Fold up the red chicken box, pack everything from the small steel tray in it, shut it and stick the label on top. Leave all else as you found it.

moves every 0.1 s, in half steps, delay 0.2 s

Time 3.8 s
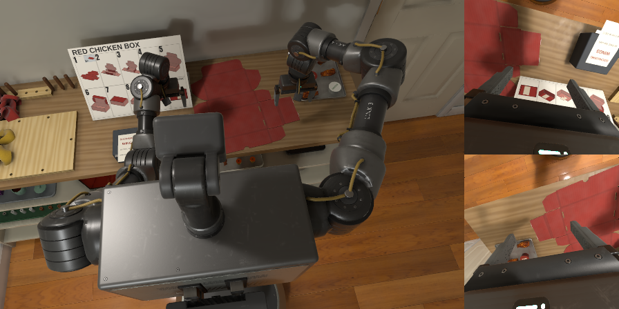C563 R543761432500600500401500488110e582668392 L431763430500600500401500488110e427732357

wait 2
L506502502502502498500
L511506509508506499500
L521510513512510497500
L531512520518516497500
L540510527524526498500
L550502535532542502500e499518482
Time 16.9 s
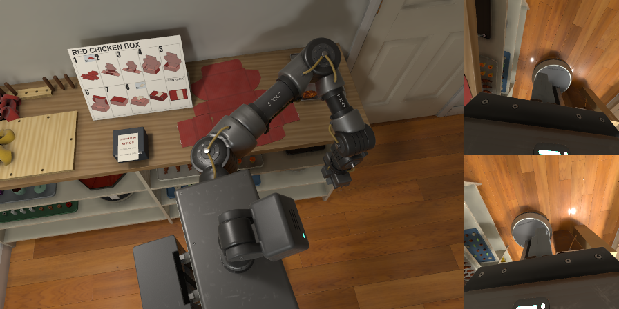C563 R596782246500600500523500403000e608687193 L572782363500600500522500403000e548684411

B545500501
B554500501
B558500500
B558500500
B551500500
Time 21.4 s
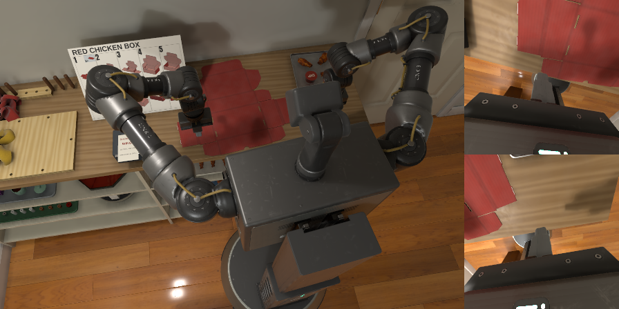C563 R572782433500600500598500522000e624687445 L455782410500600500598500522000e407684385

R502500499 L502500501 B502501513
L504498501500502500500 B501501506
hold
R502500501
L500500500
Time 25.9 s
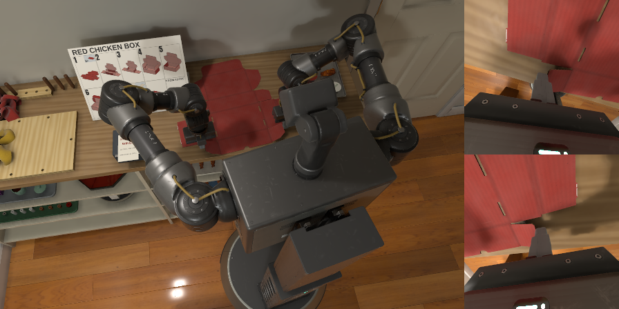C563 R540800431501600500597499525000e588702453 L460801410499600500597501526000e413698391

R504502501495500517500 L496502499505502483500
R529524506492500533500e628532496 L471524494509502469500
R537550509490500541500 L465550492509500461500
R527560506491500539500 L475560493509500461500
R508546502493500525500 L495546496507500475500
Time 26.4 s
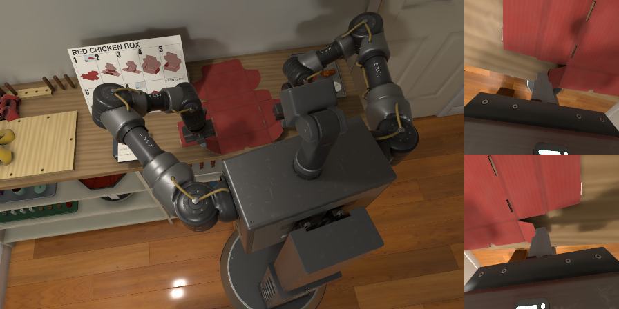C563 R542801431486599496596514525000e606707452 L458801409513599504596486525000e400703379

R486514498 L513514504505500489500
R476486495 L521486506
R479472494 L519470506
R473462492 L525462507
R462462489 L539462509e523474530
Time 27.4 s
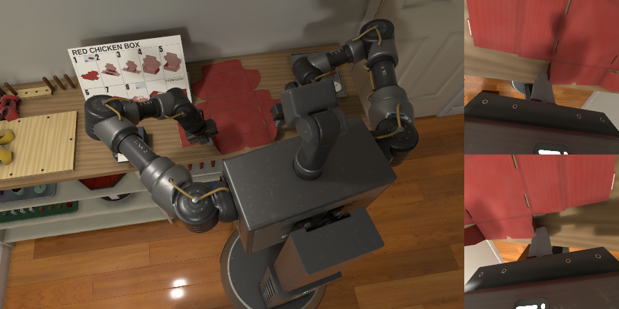C563 R528798427474596493593527524000e596708453 L472798413525597506593474524000e407703385

R458538488 L543538510
R473536492 L529536506
R484526497 L515526504
R494514498 L506514502
L502506501
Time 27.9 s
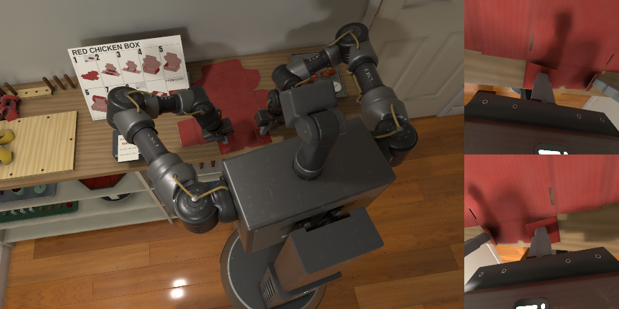C563 R517805425475597493594526524000e585714452 L483805416525597506594474524000e415710392

hold
hold
hold
R502498501 L499496498
R512482503 L488480497
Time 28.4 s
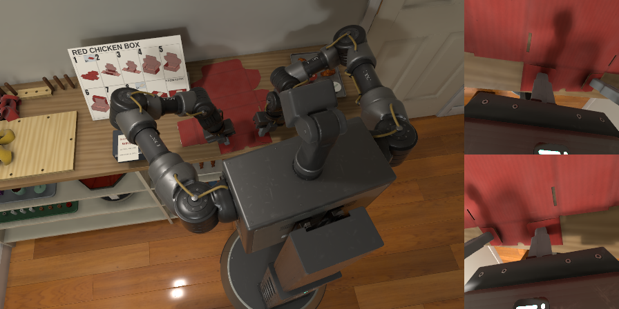C563 R517806424475597493593526524000e585714452 L483807416525597507593474524000e415711392

R523462507 L477462493499500502500
R545442511503500490500 L455444489497500510500
R557434512507500483536 L439436486495500517500
R541448502518502480500 L431452507493500523500e502434501
R515470486528502481500 L433478530493500523500e519452512
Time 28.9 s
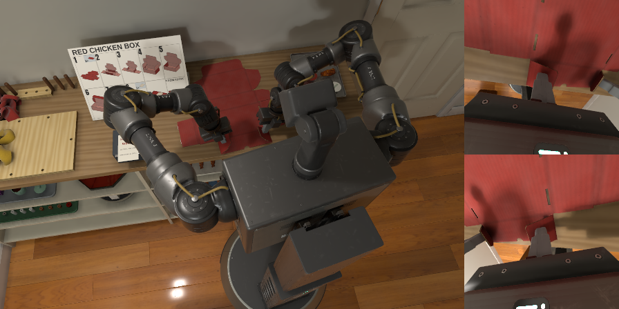C563 R523798426479598495594522525000e589704453 L477798414521598506594478524000e411701389

R498482479535502481500e367446478 L432494547493500525500
R495484482534502483500e358436465 L437498546495500524500
R497488489524502490500e401450469 L458496529
L485498508498500506500
hold
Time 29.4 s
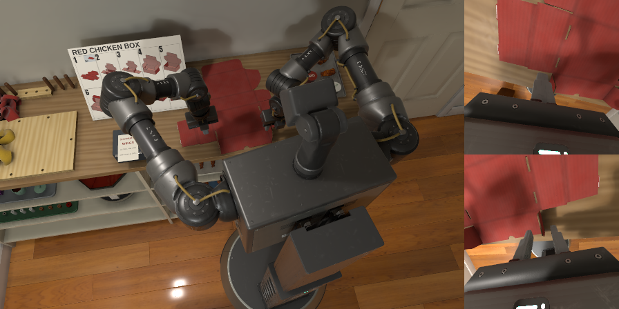C563 R526791423494598520597501526036e563690448 L460793422501600500597499525000e416693392

R502500501
hold
hold
hold
hold
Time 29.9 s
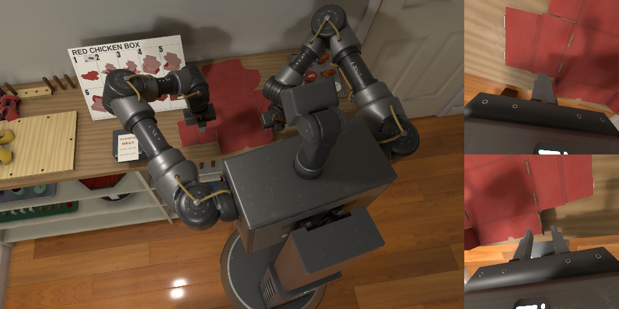C563 R527790423494597522597500525036e562690447 L460793423500600500597500525000e416692393

R501518504514500502500 L481516538504500501500
R499536510529500506500e421522471 L459532578508500502500
R495546511535500508500e394526455 L444542598508500502500
R490540512533500510500e396534449 L442540600508500500500
R493528508521500506500 L444540598510500503500
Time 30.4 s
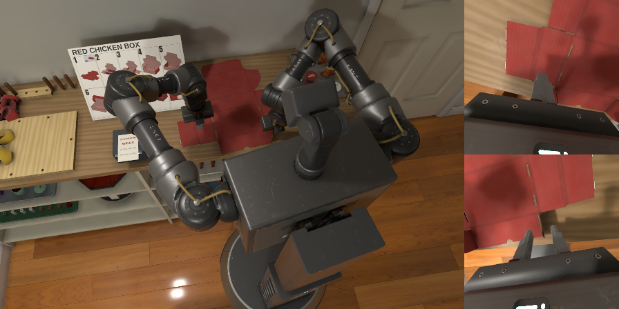C563 R527794424492595531597500525036e555693445 L456796430499600502597500525000e417695393

R498516506510500503500 L450534592510500503500
L472522561
L491508524
hold
R499498498500500500464
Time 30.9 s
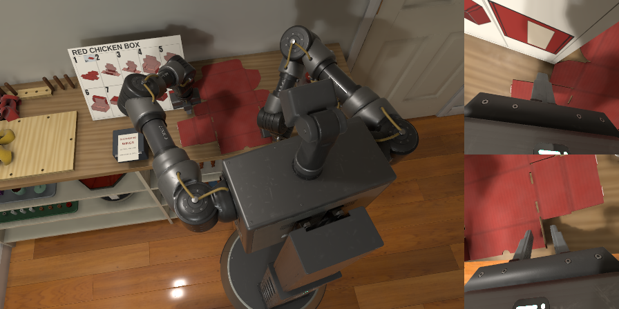C563 R525800426488588545597500525036e542698438 L443805453498600508597500525000e425704398

L499498498502500501500
hold
L501500502
hold
hold
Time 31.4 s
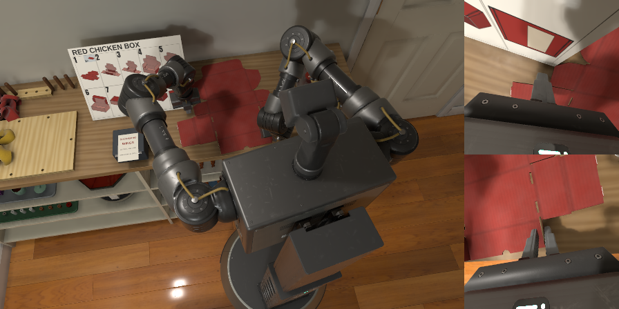C563 R525800426488588545597500525003e542698438 L443805453498600509597500525000e424703398

R500500500498500499500
R501498504485500496500
R499494510469500491500
R498492514461502491500
R498494514459502490500
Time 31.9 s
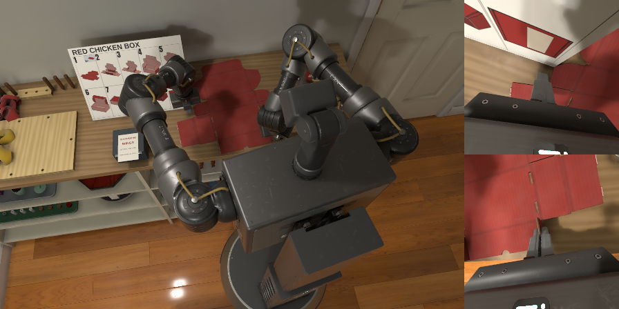C563 R525800426490591539597499525002e552696444 L442805453498600509597500525000e424704398

R496494513457500490500
R494494513457500490500
R494496515457500492500
R496498515459500492500
R497498516459500490500e512504503 L500500500
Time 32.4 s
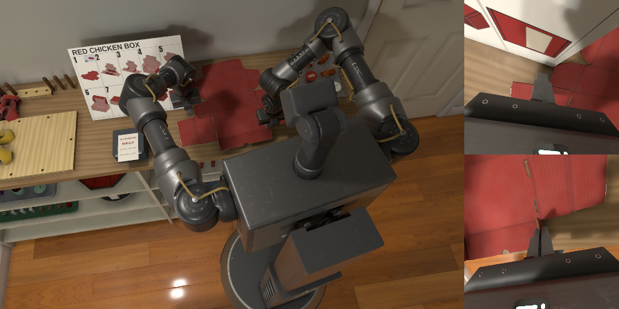C563 R524798430499600505597499525002e570694450 L443805453498600509597500525000e424704398

R496498515460500488500
R496500515460500488500
R496504513460502488500
R498506514460502488500
R498506514460500488500
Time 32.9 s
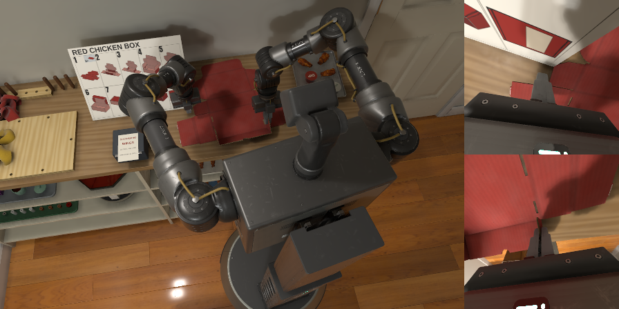C563 R523797434508595469597500526002e569697450 L443805453498600509597500525000e424704398

R498506514460500488500
R497508512464500489500
R496504507477500493500
R498502501493500496522
hold
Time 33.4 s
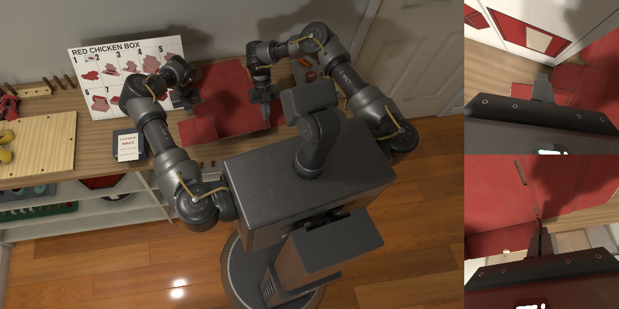C563 R522798438515578439597501525002e552706444 L443805453498600509597500525000e424704398

hold
hold
hold
R500500500
R499496504502500501500
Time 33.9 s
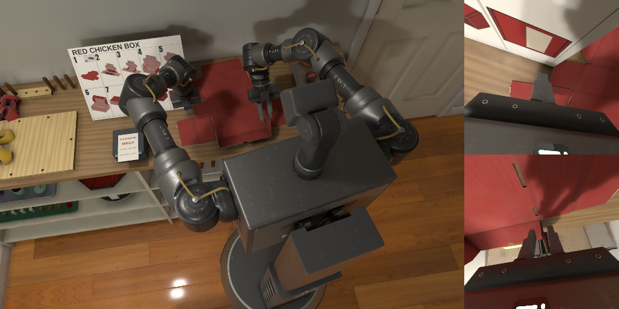C563 R522799438516577438597500525024e551706443 L443805453498600509597500525000e424704398

R495470524513500504500
R492448548529500508476
R510464565537500509500
R531500574537500509500
R540524578536500511500
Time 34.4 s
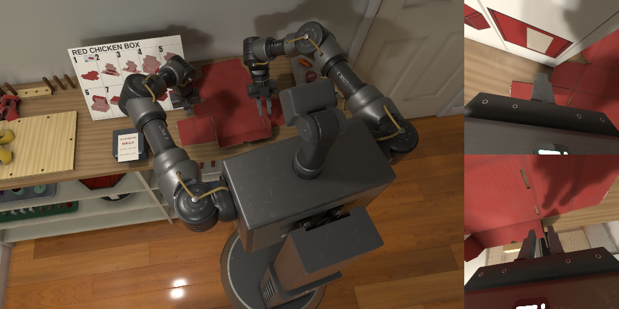C563 R521792444513585449597500525024e558697446 L443805453498600509597500525000e424704398

R539530580538500511500e571504521
R535534581539500509500
R531538580539500509500
R524542576539500509500
R517544570535500510500e543534510
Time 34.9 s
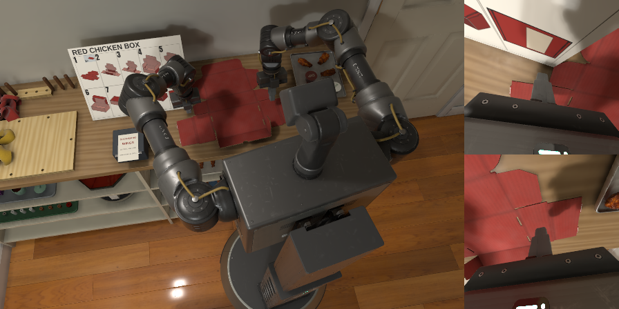C563 R530799465505598480597500525000e574698451 L443805453498600509597500525000e424704398

R510536545523500507500e527532508 L502506501
R501524517e508522502 L504512501
R496514501 L504512501
L500508500
R499502498
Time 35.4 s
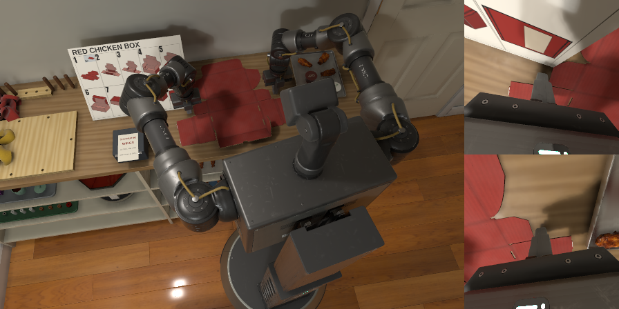C563 R533807476500600500597500525000e579704452 L443807453498600509597500525000e425705398

hold
hold
hold
hold
R494504500 L507504504
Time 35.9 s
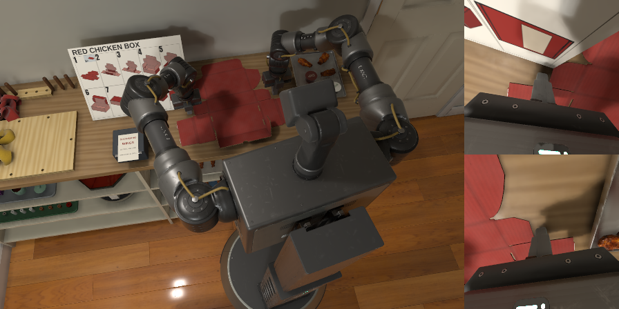C563 R533808476500600500597500525000e579704452 L443808453498600509597500525000e425705399

R487510500 L514508508
R487508500 L514508508
R492500500 L509502505
R494496500 L503496503
R496490499 L502490501
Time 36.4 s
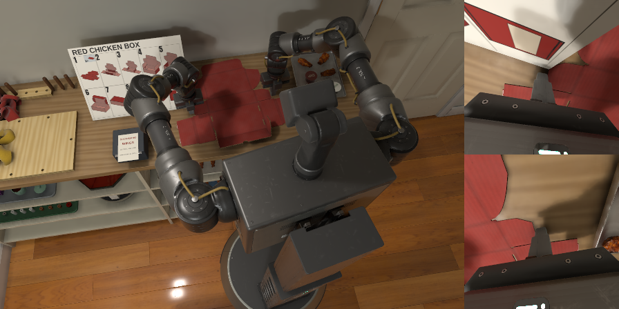C563 R531809476500600500597500525000e576705452 L445809454498600508597500525000e428707400

R496484499 L504484501
R494478498 L506478502
R490472497 L510472501
R487468496 L514468502
R481466494 L517466505
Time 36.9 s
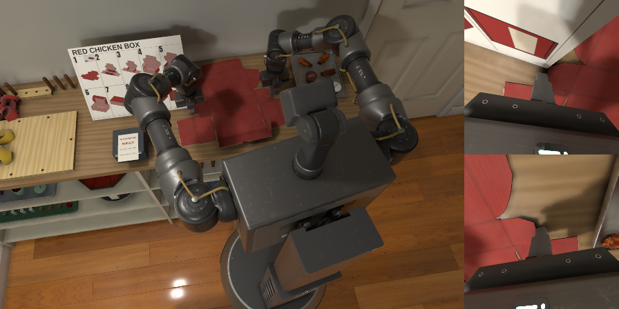C563 R531806476500600500597500525000e576702452 L446805455497600509597500525000e427704400

R479468494 L521470506
R477474493 L524474505
R481482494499500504500 L520482504501502496500
R504502501497500518500 L496502499503504482500
R531526507493500531500 L471526492507504469500
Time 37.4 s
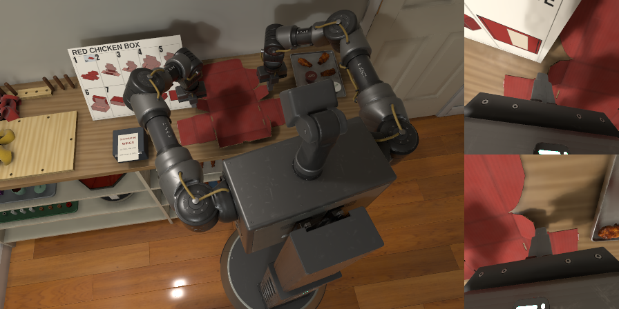C563 R527798475500600500597500525000e575698451 L450798456497600509597500525000e429699400

R539552509489500538500 L461552491509502461500
R527562508489500538500 L473562494509502461500
R506546502495500526500 L494546498507502475500
R487514496499502512500 L513514504
R477484493 L525484507
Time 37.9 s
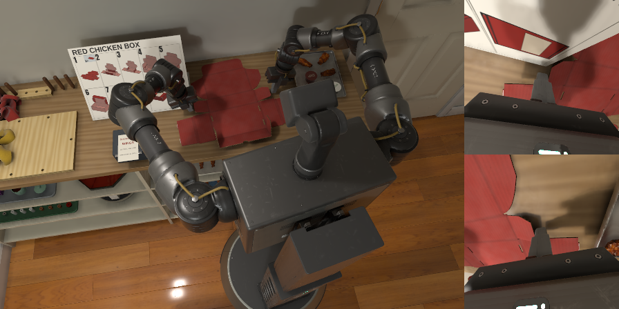C563 R532808476474596493593527524000e596709453 L444808454524596514594473522000e414710391

R479474494 L522474504e507476506
R473464494 L525462507
R459462490 L539460509
R440466485501498496500 L559466513499500502500
R428474483502500492500 L572476519498500506500
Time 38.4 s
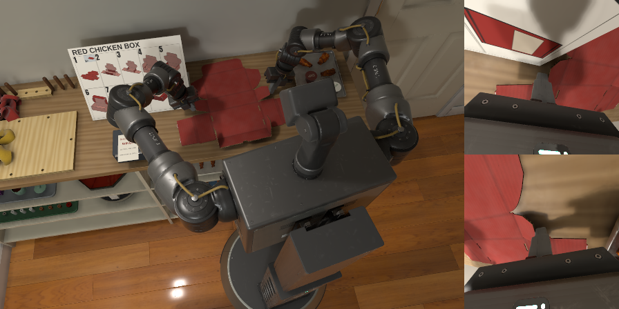C563 R527802475472596493593529523000e593705453 L450802456526595516593471521000e416705392

R428490483 L572492519
R438508484 L562510516
R452528486 L551526511
R458538488 L543538510
R471538494 L527536508
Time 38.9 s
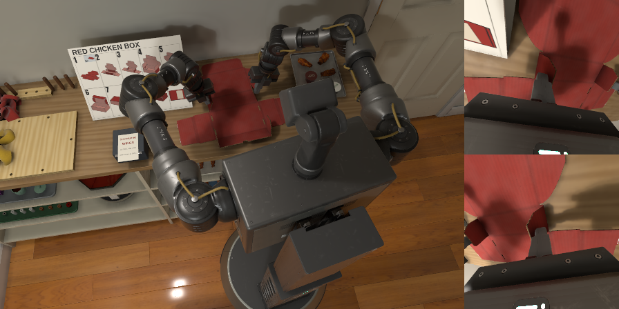C563 R510800471475597494594526524000e577706452 L466800460523596515594474522000e427706399

R482528497 L515528504
R494514498 L508512502
hold
hold
hold
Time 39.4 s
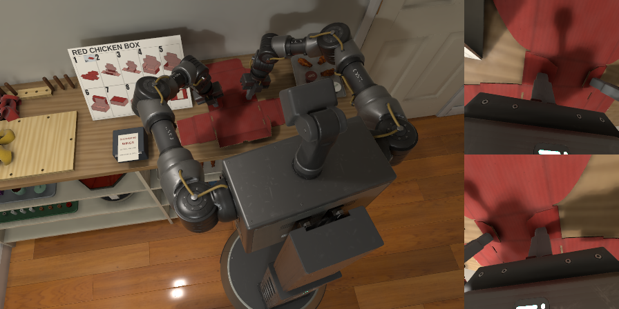C563 R505807470475597494594526524000e573710451 L471806461523596515594474522000e431710401

L500502500
R502498501 L498498499498500499500
R512482503 L488484497490500497500
R525460507501500498500e523462507 L475464493482500497500
R544442513501500490500 L455444489484500506500
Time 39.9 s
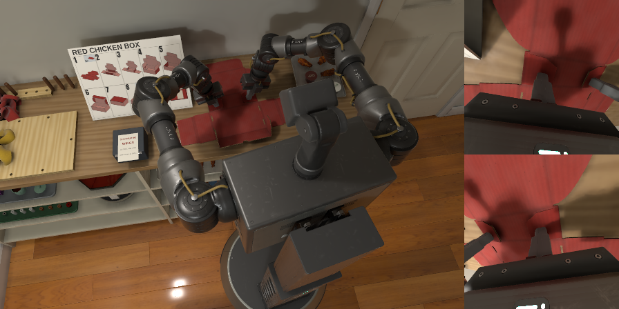C563 R505806469475597494594526524000e574709451 L471806461524596514594474522000e431710401

R556434514503500482536 L444434484489500518536
R538448511503498476500 L462450479486502521500
R510468509502498473500 L493472475477502520500
R491482508497498474500 L513488477472502519500
R489486509498500477500 L514490481474502517500
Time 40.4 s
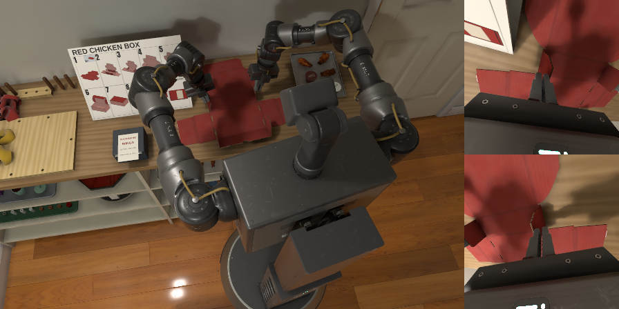C563 R515793472487599496596513525019e572697451 L462793457514599500596486524017e436699404

R494490505499500483500 L512492489484502512500
R498494499
L499498496498500501500
hold
hold
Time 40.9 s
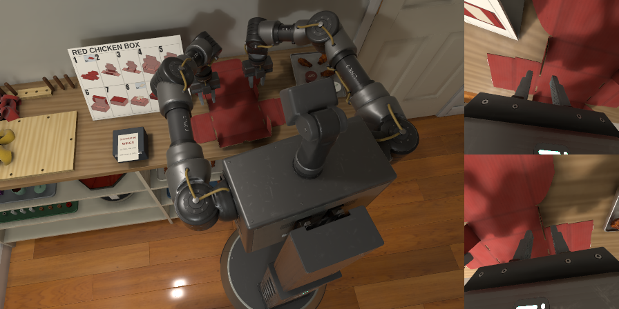C563 R513790474501600494597500525036e560695447 L464791454504599485597499525036e448698407

hold
hold
R501522498 L503522497
R502542499 L504542495
R502550501 L502554494
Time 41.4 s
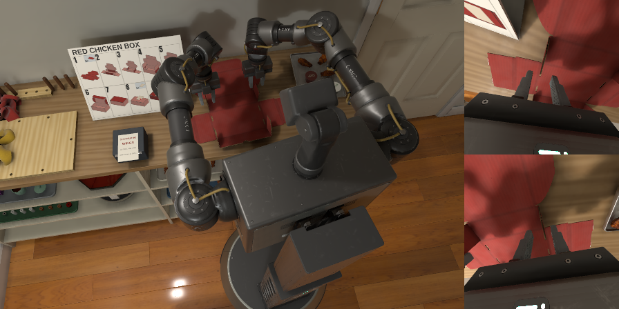C563 R513790474501600495597500525036e560695447 L464792454504599485597500524036e449698408

R501540502 L501546496
R501528498 L502534494
R501514498 L501516496
L501506496
R499502498
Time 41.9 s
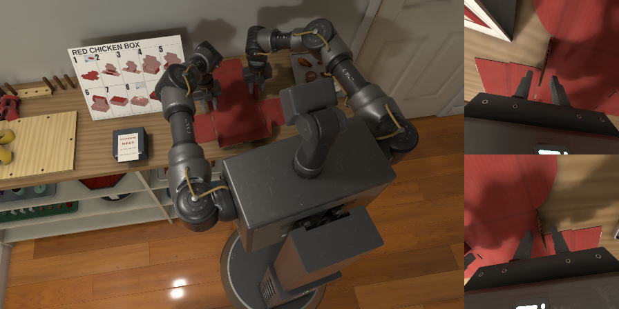C563 R514801474501600494597500525036e559703447 L465803453504599485597500524036e450706408

hold
R500500500500500500464
hold
hold
R501500498
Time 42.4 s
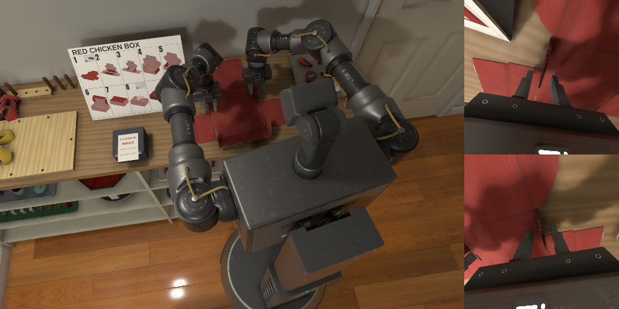C563 R513801474501600495597500525027e559703447 L465803452504599485597500524036e450706408

hold
hold
R500500500502500501500
R507498498515500504500 L504500501
R512494495529500506500 L508500502
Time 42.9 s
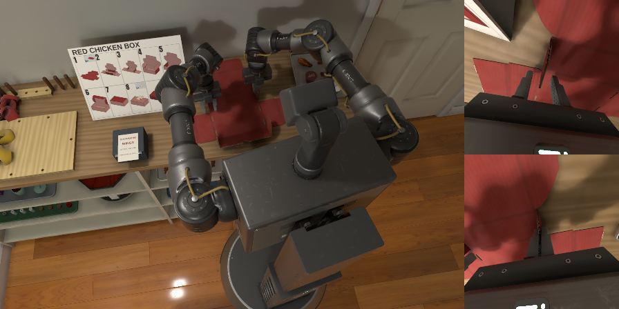C563 R513801473501600495597500525002e559703447 L465803452504599485597500524036e450706408

R517492492537500509500 L512500503
R517494492537500509500 L513498504
R513494491536500511500 L513500504
R511496491539500509500e522490504 L510500503
R510496488539498509500e508494502
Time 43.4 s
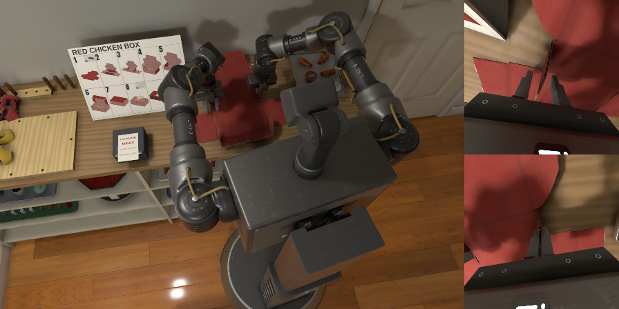C563 R517799472494597523597500524002e572699451 L467803453504599485597500524036e452707408

R508498488540498507500e495498496 L502498501
R506498487538500507500
R504500487537500509500
R504502487539498509500e473536494
R504502487537498509500e473550492
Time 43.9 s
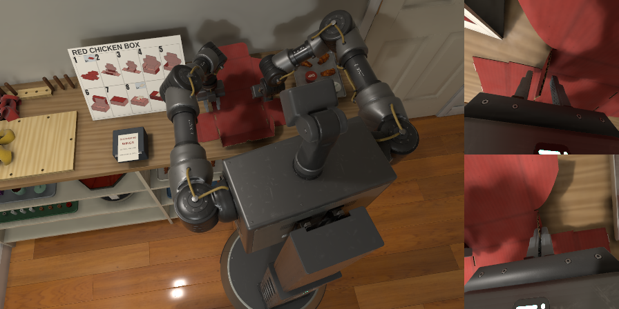C563 R518798468487583554597500524002e570699451 L468803453504599485597500524036e453707408

R500502492524500505500e477540493 L500500500500500500464
hold
hold
R500504500
hold
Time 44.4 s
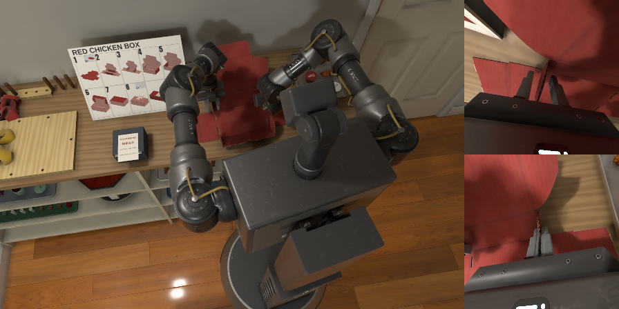C563 R519797467483572567597500524002e567705449 L468803453504599485597500524018e453707408

hold
hold
hold
R500504500500500500522
hold
hold
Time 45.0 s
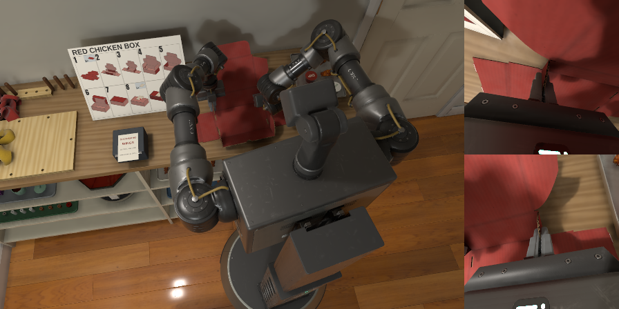C563 R519797466483572567597501524006e567705449 L468803453504599485597500524002e453707408

hold
R504496485499500498500 L500502500506500502500
R513490456492500498500 L501502498512500503500
R516486432488500497500e459468490 L501502496515500504500
R518488424488500497500e436448477 L501502496518500503500
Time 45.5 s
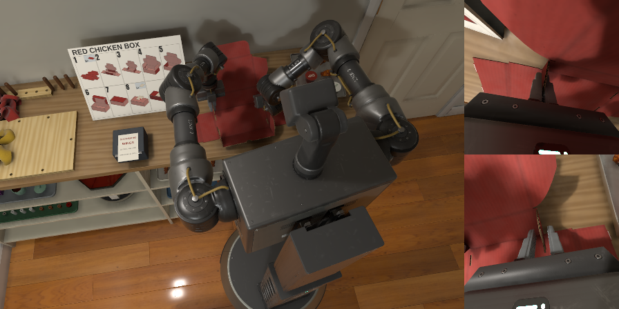C563 R520797463483574565597500524024e566705449 L468803453503599487597500524002e450706408

R518496424488502497500e429456473 L501502498518500503500
R520508425487502496500e436470471 L499502498518500503500
R518528439489502495500e441498472 L501504498518500503500
R512552466e464534481 L501502498518500503500
R501550498498500499500e501544502 L501502498515500504500
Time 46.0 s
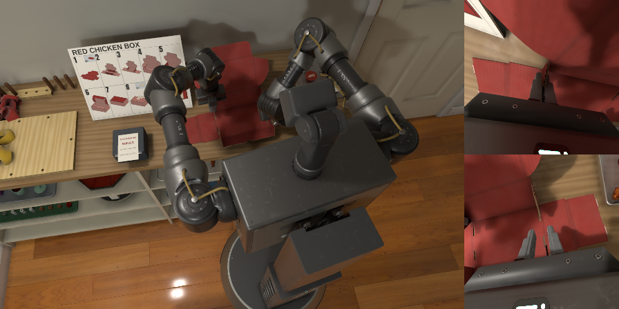C563 R525798444486581558597500524024e550697443 L468803452500600502597500524002e440704405

R494524527e536522519 L502504499517500505500
R492496543e547496524 L502504499517500505500
R491488545 L502504499518502503500
R491494539e539496516 L501504496518502503500
R491498539e545510517 L499504496515502504500e487496496
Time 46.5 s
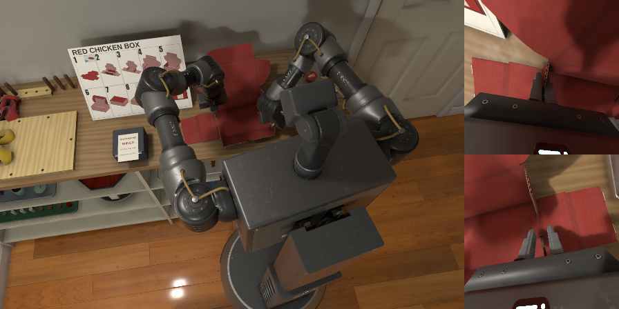C563 R524803449486581557597500524024e556701446 L469804451496598517597500524002e434703403

R491504539e545518517 L501504498515500504500
R492510541e540524512 L501504498515500504500
R499502504502500501500 L502498501498500499500
L499498502
hold
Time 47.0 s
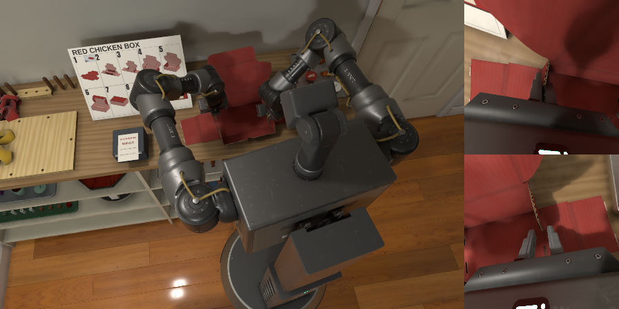C563 R523802454487582555597500524024e562701448 L469804451494596527597499524003e432703402

hold
hold
hold
R502498492
R505494483
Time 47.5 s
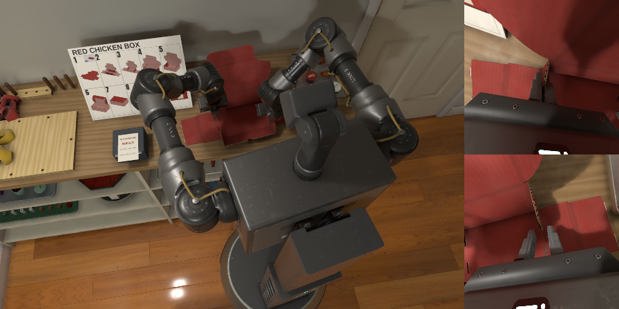C563 R522801454487582555597500524024e562701448 L469804451495597524597499524002e432703402

R507498475510498503500
R510504472517498505500
R511510470520496504500e416524459
R510510474520496504500e402522449
R504506485513498504500e432516463
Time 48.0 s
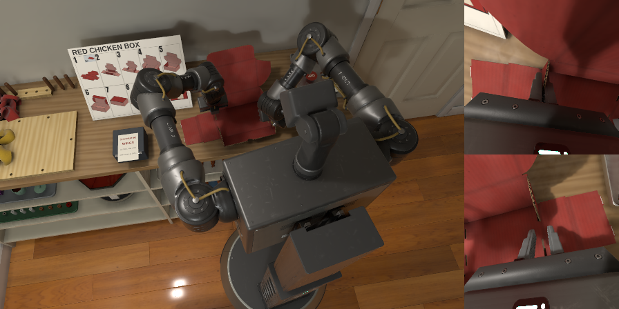C563 R525802448483576562597500525024e551704444 L469804451495597524597499524002e432703402

Re470506483
hold
hold
hold
R502508494499498498500 L500500500504500501500
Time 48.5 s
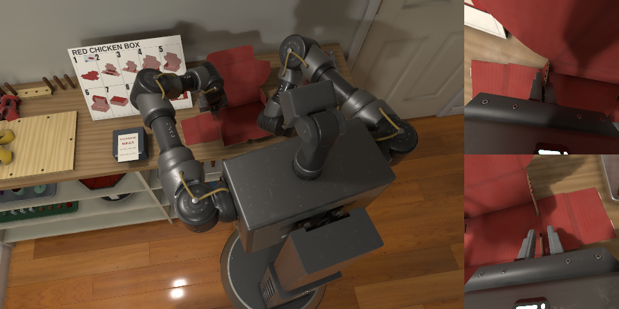C563 R525803446481572567596501526024e542706438 L469804451495597524597499524002e432703402

R502514492 L501500498506498502500
R499510502 L501502498506498502500
R496502515498500499500 L500502500506498502500
R493496525496500499500 L500502500506498502500
R491494531496500499500 L502502501506498502500
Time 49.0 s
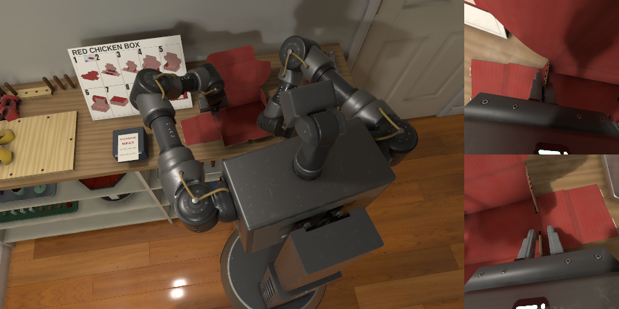C563 R525804446482573566596500527024e543708439 L469804451494596527597499525002e432703402

R491494531494500498500 L502502501506498502500
R493498531492500498500e560490530 L501500498506500502500
R490500535490500497500e575504530 L501500498505500504500
R492502535490500499500e578512531 L500502500505500504500
R491506539492500500500e572522525 L502502501507500504500
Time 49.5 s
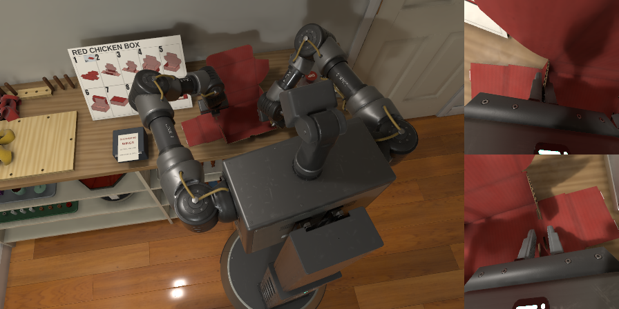C563 R523803453483577562596499527024e554703445 L469804451493595531596498527002e431703402

R490510541494500500500e560524517 L500502500
R489514538494500498500e548528514 L501502498505502504500
R491518539e532528505 L501502498507502504500
R495518526 L502506501519502508500
R499516516 L502508501528500510500
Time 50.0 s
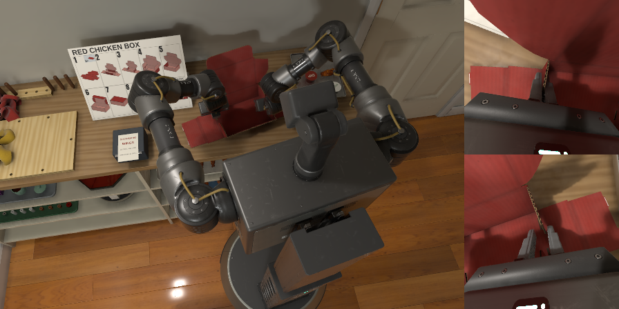C563 R520804463485582555596499527024e572708451 L469804450491592537596498527003e430704401

L501508498532500511500
R503514505 L501506498533502510500
R505506497 L502506501523502507500
R505498489
R509494469504498501500
